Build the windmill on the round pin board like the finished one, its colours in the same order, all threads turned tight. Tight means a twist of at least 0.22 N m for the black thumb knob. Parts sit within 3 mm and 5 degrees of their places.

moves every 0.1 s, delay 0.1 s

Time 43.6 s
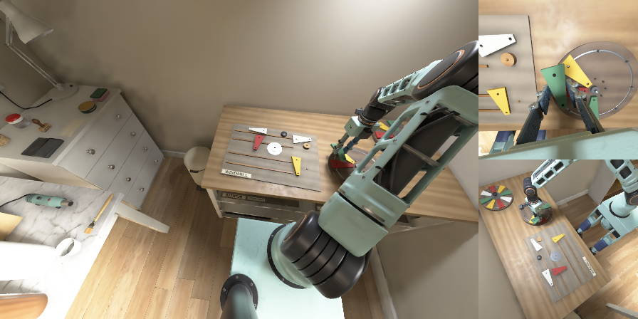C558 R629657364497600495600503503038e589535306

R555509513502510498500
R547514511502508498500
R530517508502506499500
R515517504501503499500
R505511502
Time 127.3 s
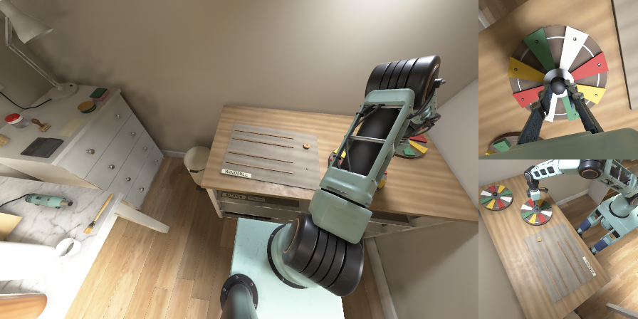C558 R651662348500600500408500539032e579546321

hold
hold
R498498501500500501513
hold
hold
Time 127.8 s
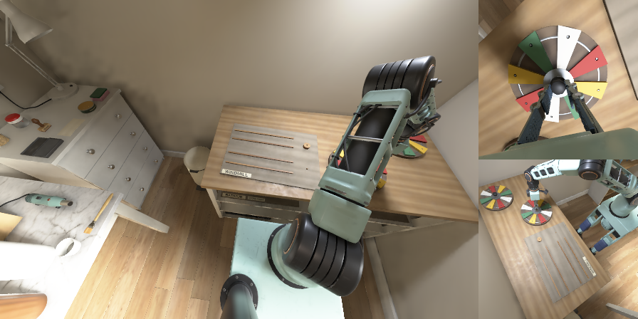C558 R651662348500600500412500547032e579546322

hold
R501501499500496501500
R500501499500485500500
R500501499500472500500
R500500500500460500500
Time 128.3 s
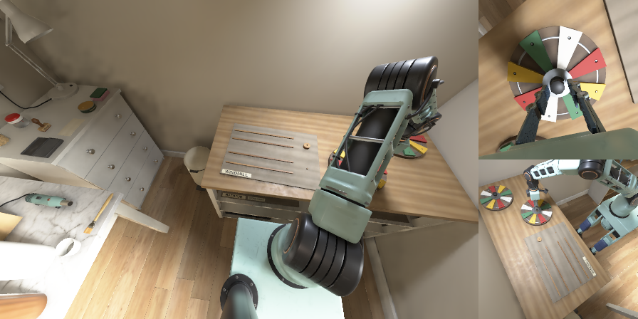C558 R650662348499600500408499538045e580546321

R501499500500451500500
R501499500500447500500
R500500500500444500500
R500500500500443500500
R500500500500443500500
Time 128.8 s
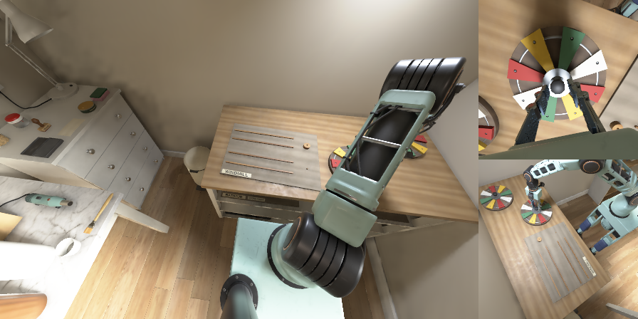C558 R651662348499600499413499451045e584543316

R500500500500443500500
R500500500500443500500
R501500500500443500500
R500500499500443500500
R500500499500443500500
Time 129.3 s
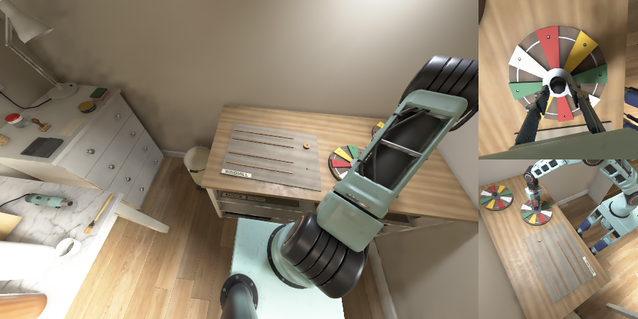C558 R651662349501600499502499400045e590540310

R500500500500443500500
R501500500500443501500
R501500500500443501500
R500500499500443500500
R499501500500443500500
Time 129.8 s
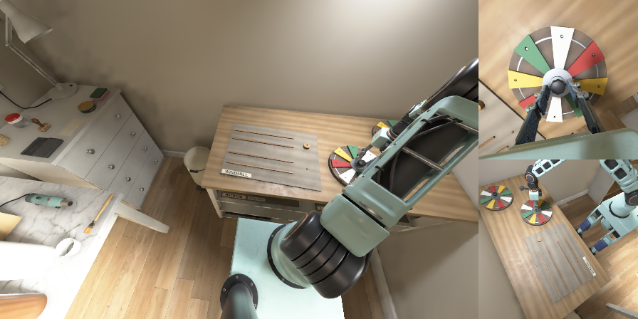C558 R651662349501600500588499453045e596539302

R500500500500443500500
R501500500500443500500
R500500500500443500500
R500501500500443500500
R500501500500443501500
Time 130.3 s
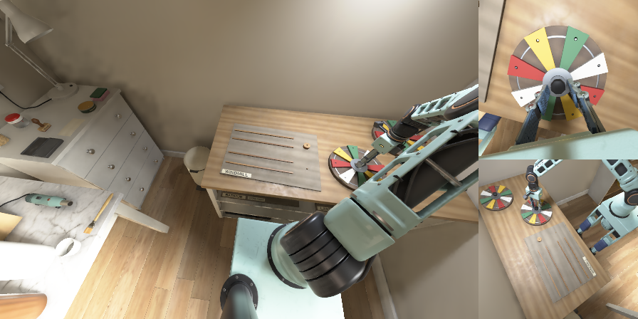C558 R651662349501600501583499555045e602540295

R500500500500444501500
R500500500500446500500
R500500500500451500500
R500501500500460500500
R500500500500471500500
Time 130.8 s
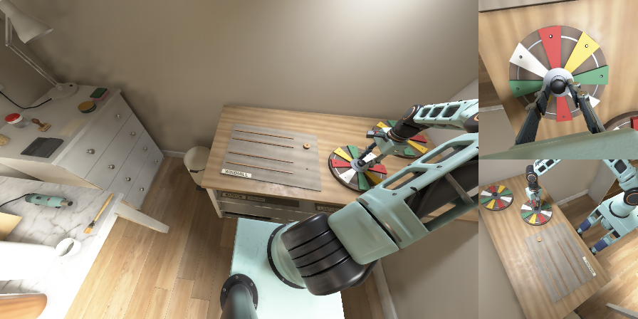C558 R651662349500600501497499600045e608543288

R500500500500485500500
hold
hold
R500500500500500500500
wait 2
R500500500500500500460
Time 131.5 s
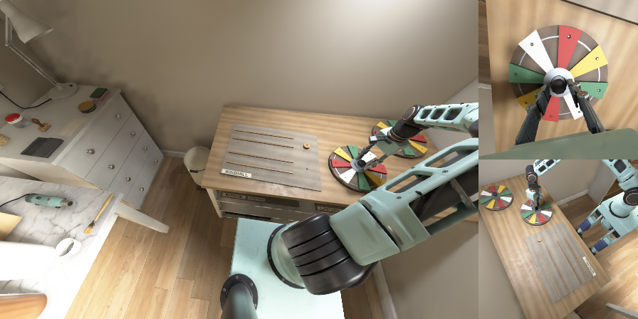C558 R651662349500600501470499595045e610544286

R500500500500500500460e503502497
R500500500500500500460e503502497
R500500499500500500466e501500499
hold
hold
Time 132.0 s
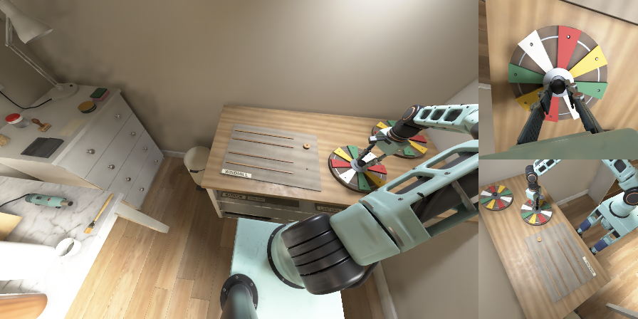C558 R651662349500600501470499595032e610545286

R500500499500504500500
R500500499500515500500
R500500499500528500500
R501500500500540500500
R501500500500548500500
